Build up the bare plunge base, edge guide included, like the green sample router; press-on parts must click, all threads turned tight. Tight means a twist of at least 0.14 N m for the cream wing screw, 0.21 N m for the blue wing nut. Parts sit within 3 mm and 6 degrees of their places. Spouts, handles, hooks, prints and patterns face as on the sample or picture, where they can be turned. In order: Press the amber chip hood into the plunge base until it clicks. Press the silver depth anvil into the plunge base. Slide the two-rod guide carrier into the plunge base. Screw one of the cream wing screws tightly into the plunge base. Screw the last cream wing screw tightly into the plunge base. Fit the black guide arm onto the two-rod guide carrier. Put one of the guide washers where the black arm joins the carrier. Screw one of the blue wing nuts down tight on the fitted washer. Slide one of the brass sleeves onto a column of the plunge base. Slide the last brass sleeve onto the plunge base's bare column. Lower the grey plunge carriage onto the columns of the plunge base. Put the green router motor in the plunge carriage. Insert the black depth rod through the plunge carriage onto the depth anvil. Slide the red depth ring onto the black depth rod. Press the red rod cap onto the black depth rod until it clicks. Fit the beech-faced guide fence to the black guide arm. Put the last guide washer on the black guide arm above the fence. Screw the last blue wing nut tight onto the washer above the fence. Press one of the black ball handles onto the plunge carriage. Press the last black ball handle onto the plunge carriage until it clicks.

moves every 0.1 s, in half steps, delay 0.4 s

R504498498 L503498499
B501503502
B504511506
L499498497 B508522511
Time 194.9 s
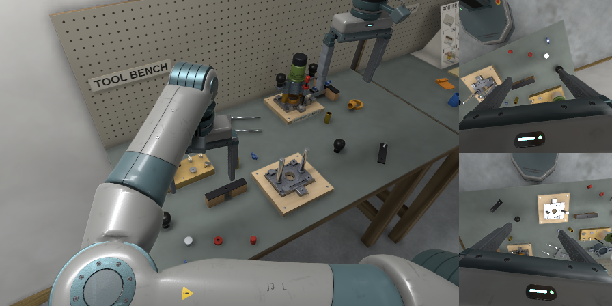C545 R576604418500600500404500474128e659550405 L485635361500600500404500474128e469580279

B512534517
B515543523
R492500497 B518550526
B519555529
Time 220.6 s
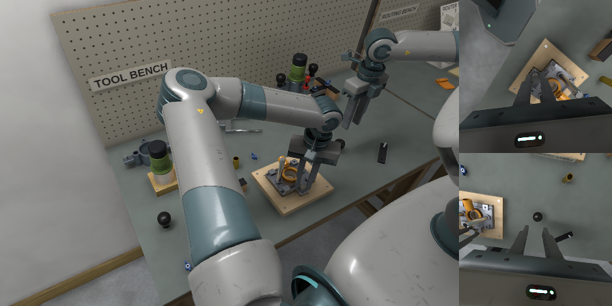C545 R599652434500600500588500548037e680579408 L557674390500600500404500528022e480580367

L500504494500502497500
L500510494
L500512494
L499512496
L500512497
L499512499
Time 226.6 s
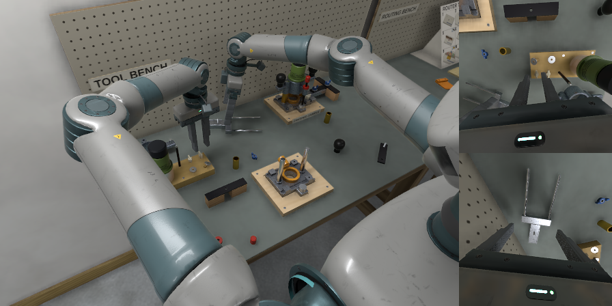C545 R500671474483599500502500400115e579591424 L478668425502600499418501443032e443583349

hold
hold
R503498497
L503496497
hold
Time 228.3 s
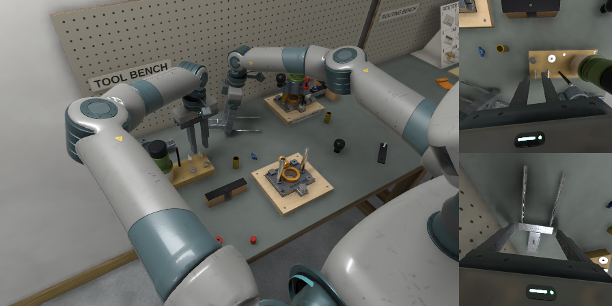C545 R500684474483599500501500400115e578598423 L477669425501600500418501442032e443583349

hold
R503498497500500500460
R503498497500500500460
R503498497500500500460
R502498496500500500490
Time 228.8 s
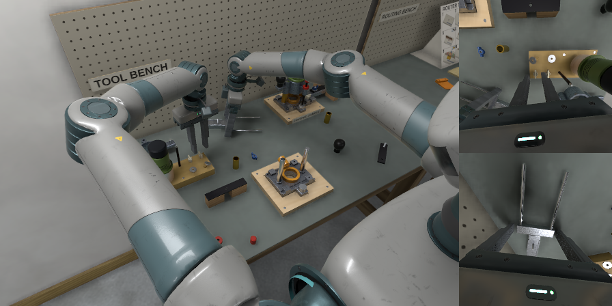C545 R500686474483599500501500400115e578599423 L477669425501600500418501442032e443583349

R502498496500500500490
R502498496500500500490
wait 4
R501480499
R506460495501496501500
R525440485504474499500
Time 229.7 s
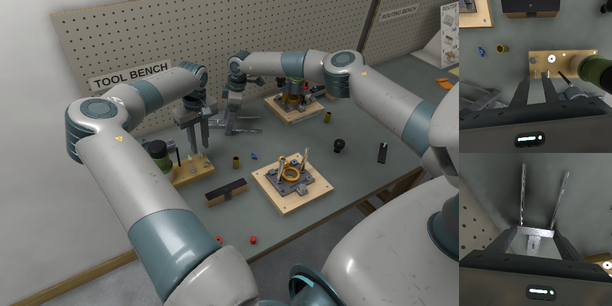C545 R500686474483599500501500400095e578599423 L477669425501600500418501442032e443583349

R551430472510446496500
R575430458514420492500e588434522
R591436451516404491500e598438521
R600444446515394489500e597444516
R601450444513390488500
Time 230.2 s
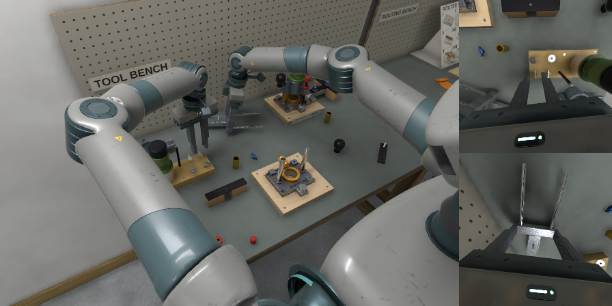C545 R502681474483599500508502400095e580596424 L477669425501600500418501442032e443583349

R601452444513388488500
R601454444510388488500
R603456443509388486500
R603458443509386486500
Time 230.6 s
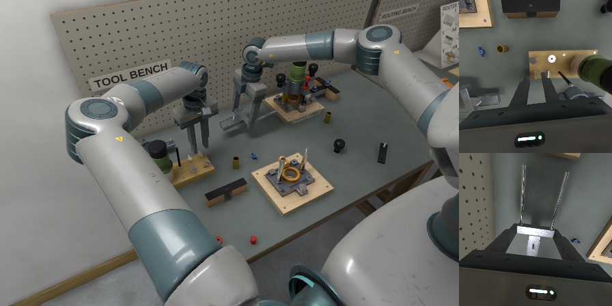C545 R518670465489599502564509424095e601583428 L478669425501600500418501442032e443583349

R603460443506386486500
R603460443505386485500e584480490
R603462443502386485500e583476486
R603462443502386485500
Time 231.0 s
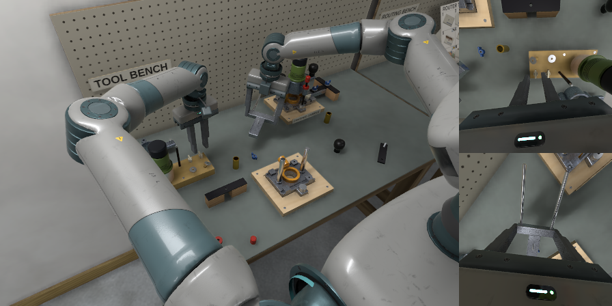C545 R535663456495600504597506478095e618577428 L478669425501600500418501442032e443583349

R603464443499386484500
R603466443498386483500
R601468444496386481500
R601468444495386483500e576492476
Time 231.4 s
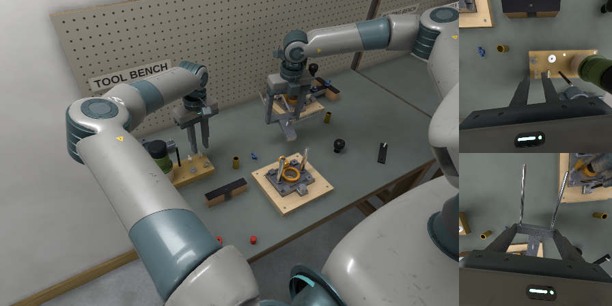C545 R551658448500600505591498541095e633573426 L478669425501600500418501442032e443583349

R603470443494386481500e576494473
R604470442492386480500e576496470
R604476442489386480500e573504470
R601484444489390480500e572508469
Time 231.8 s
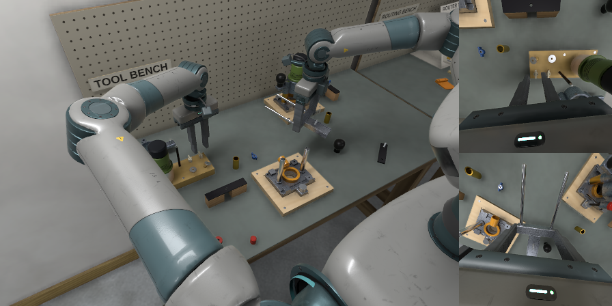C545 R568653439505600507548492587095e647572423 L478669425501600500418501442032e444583349

R585514454489406483500e557518477
R567548463489426485500
R541586476493454490500
R519610488
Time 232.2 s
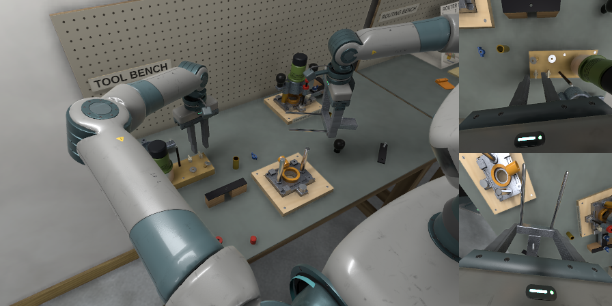C545 R583650431510599508493493599095e658571418 L478669425501600500418501442032e444584349

R506614492 L499500499
R502602496e482546516
R500578494e487534512
R499554496e490524510
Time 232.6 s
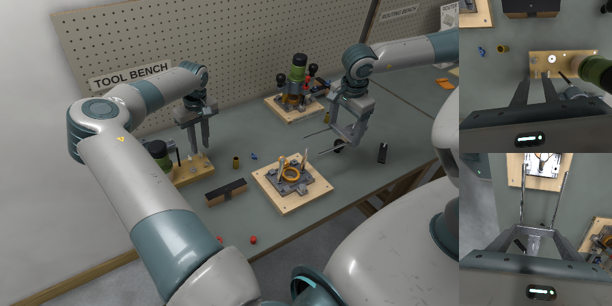C545 R593661426515599508454500589095e666578416 L478669425501600500418501442032e443584349

R499530496e490514507
hold
hold
hold
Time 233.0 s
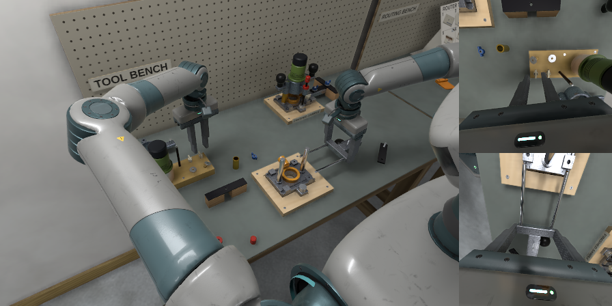C545 R593676426515599508453500588095e664585418 L478669426501600500418501442032e444584349

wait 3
R497496497
hold
hold
R497498500
R496502501
R494504500
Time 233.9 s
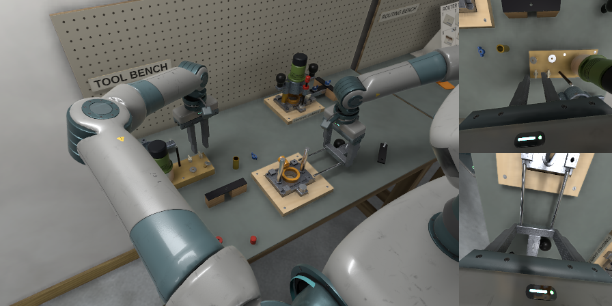C545 R593678426515599508453500588095e664585418 L478669426501600500418501442032e444584349

R496508498
R494506497500500497500
R493506495
R490502493
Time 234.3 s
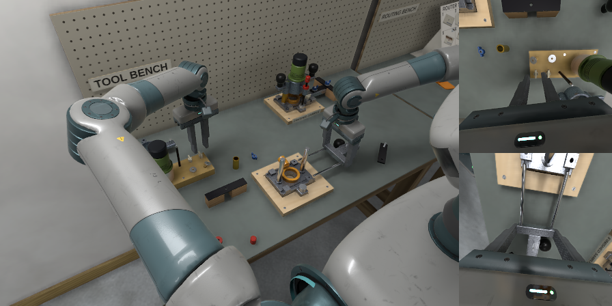C545 R593679426515599508453500588095e663586419 L478669426501600500418501442032e444584349

R489500491
R489498491
R489496491
R489496491
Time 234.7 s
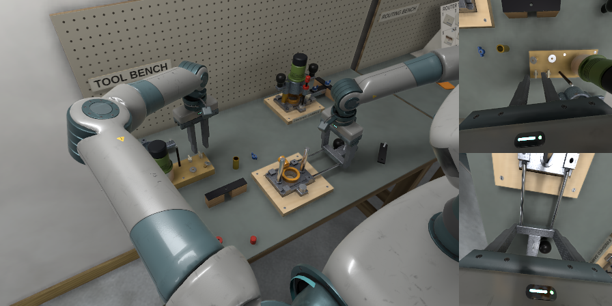C545 R592680426516598508453501588095e661586420 L478669426501600500418501442032e444584349

R489496491
R489496491
R492496494501500499500
hold
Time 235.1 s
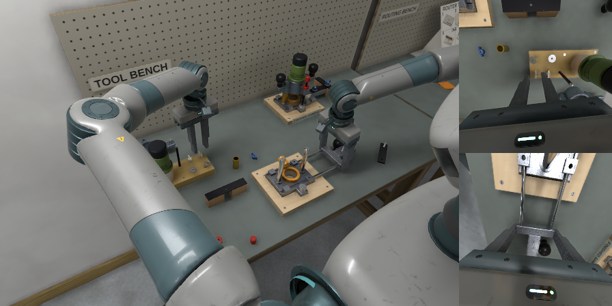C545 R590681425515598508453500588095e660586420 L478669426501600500418501442032e444584349

hold
hold
R485496490
R468496480
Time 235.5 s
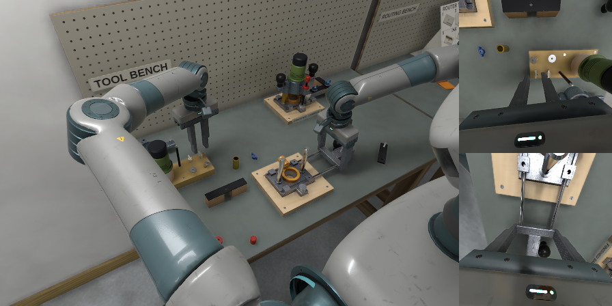C545 R589681424516598508453500588095e658586421 L478669426501600500418501442032e444584349

R446496468
R432496462e423494528
R427496459e417494528
R425496458e411496525
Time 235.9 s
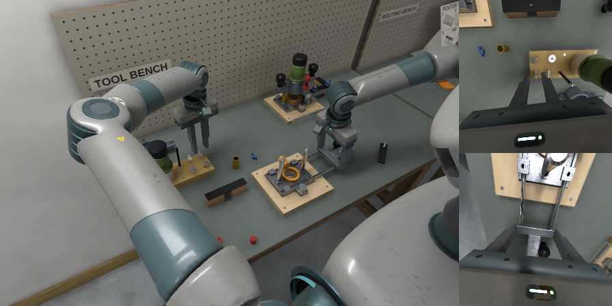C545 R588681424516598508453500588095e658586421 L478669425501600500418501442032e444584349

R431496461e421498521
R440496465e429500517
R454496471e443500512
R465496477e456500508
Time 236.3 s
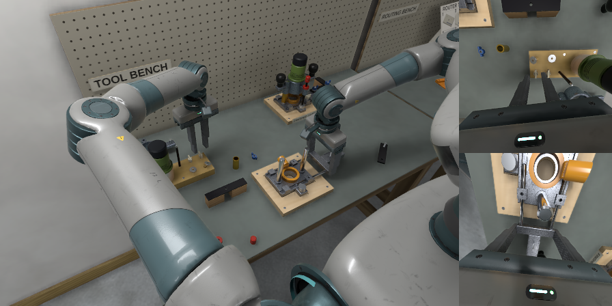C545 R576681417516598508453500588095e643586426 L477670426501600500418501442032e444583349

R478496485e476500506
R489496491500500500500e483500502
Re491500503
hold
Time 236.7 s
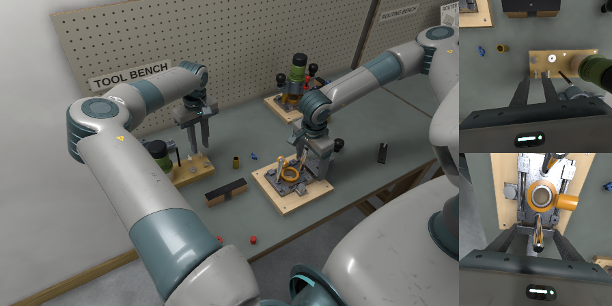C545 R568681413516598508453500588095e635586428 L478669426501600500418501442032e444583349

hold
hold
R499496496500500500500
hold
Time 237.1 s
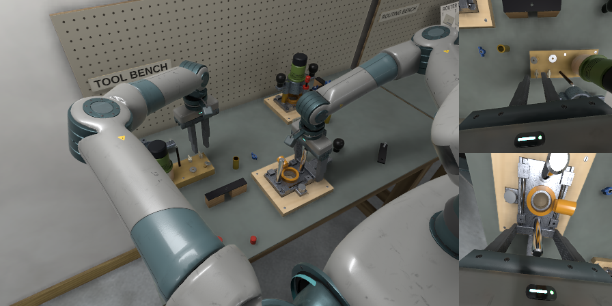C545 R567681413516598508453500588095e632585428 L478669426501600500418501442032e444583349

hold
hold
R500496497
hold
hold
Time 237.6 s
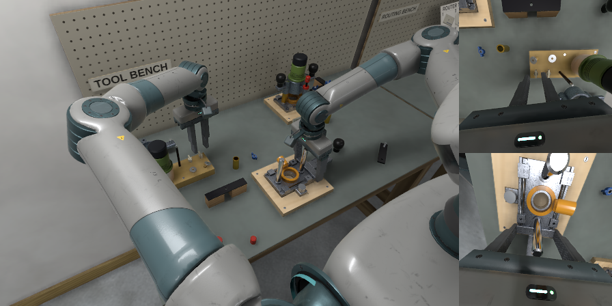C545 R567681413516598509452500588095e632585428 L478669426501600500418501442032e444583349

hold
R499498496500500500510 L499510496501500501496
R499494496500500500509 L497522494
R496480496500502500500 L496536493500498503500
R499462496 L496542496
R522448507499496501500 L497538497
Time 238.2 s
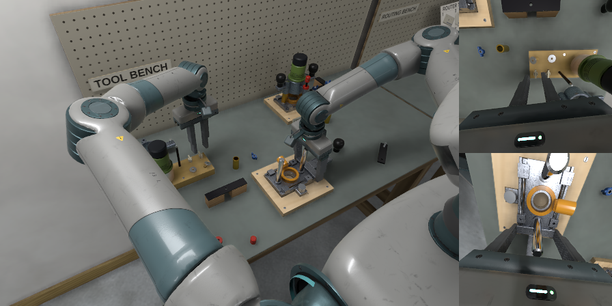C545 R567681413516598508452500588095e633586428 L477669425501600500418501442032e444583349

R555442518496488501500 L500530497
R587448532493480504500 L500516497
R607458539493474504500e642492456
R620470544493472504500e651504445
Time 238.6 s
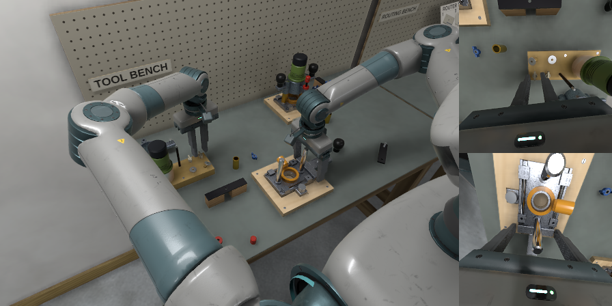C545 R566678412515598508453500588104e633584428 L477674425500600500419500442028e444586349

R623478547494472505500e647510435
R624486546494472505500e640518427
R623490547494472505500
R624494546494470505500
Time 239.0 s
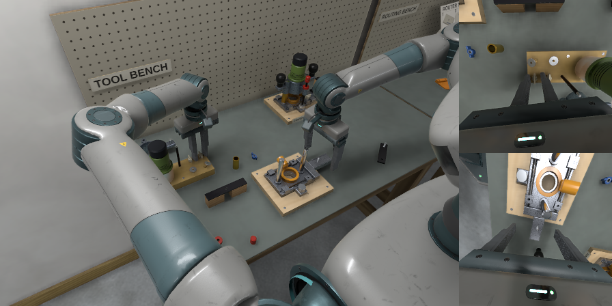C545 R580670418512599506443502582104e656581421 L477678425500600500419500441028e444588350

R624496546494470505500
R626500547496470504500
R624504546496470504500
R621508546496470504500
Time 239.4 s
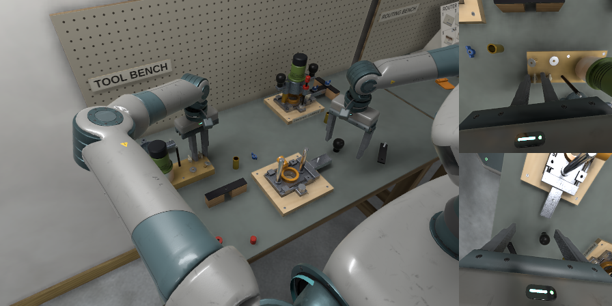C545 R598668425508600505432502573104e675583412 L477679425500600500419500441028e444589350

R619512543496472504500
R607516539497474506500
R591520533498478504500
R567522525500484503500
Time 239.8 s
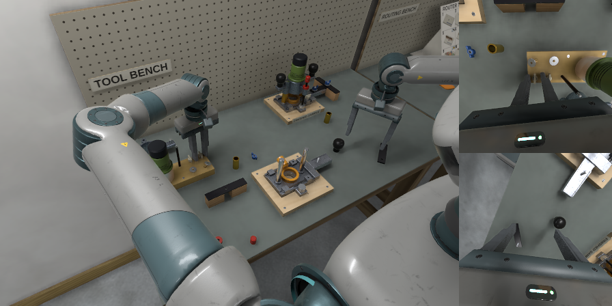C545 R618668433504600502421502561104e693590398 L477678425500600500419500441028e444589349

R545524516500490500500
hold
R510508502
hold
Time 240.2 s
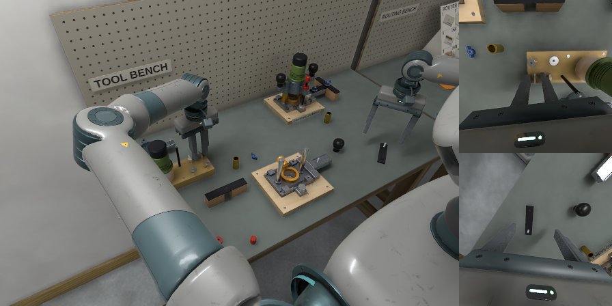C545 R636670440500600500412500548104e702595387 L477678425500600500419500441028e444589349

R500498497
hold
hold
hold
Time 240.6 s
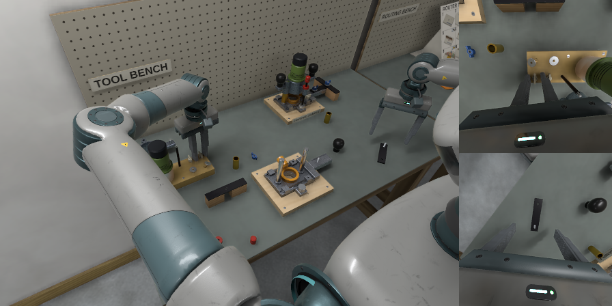C545 R642674442500600499410500544104e704596385 L477679425500600500419500441028e444589349

hold
L497498497
hold
hold
L499498496500500500472
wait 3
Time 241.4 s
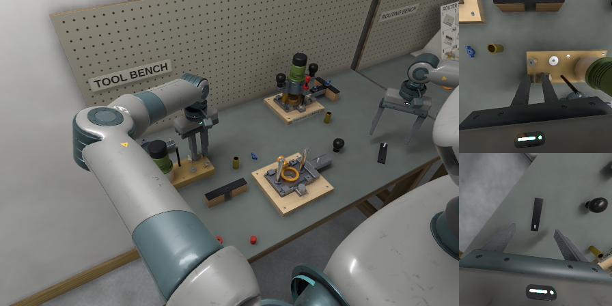C545 R642674442500600500410500544104e704596385 L477678425500600500419500441028e444589349

hold
hold
hold
hold
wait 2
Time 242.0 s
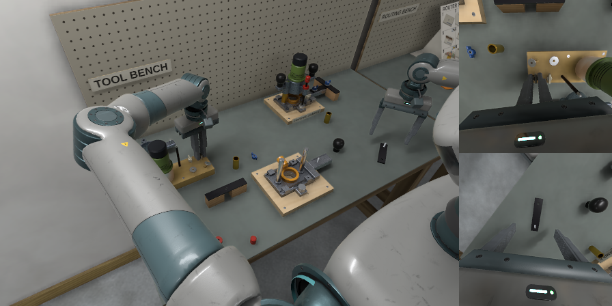C545 R642674442500600500410500544104e704596385 L477678425500600500419500442013e444589350

L496482496
L500462494
L510434490501498501500e504458499
L529412487501496501500e509442497
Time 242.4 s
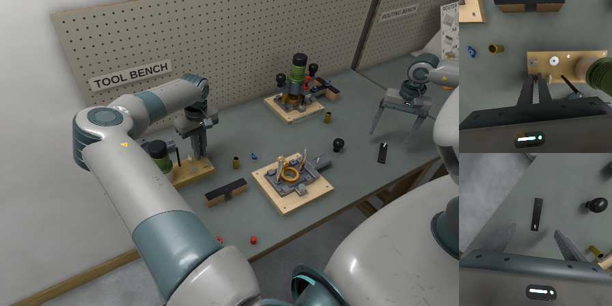C545 R642674442500600500410500544104e704596385 L477678425500600500419500442012e443589349

L556402481500492500500e518438505
L580406475499490499500e524438505
L600416467499488499500
L610428463499486499500
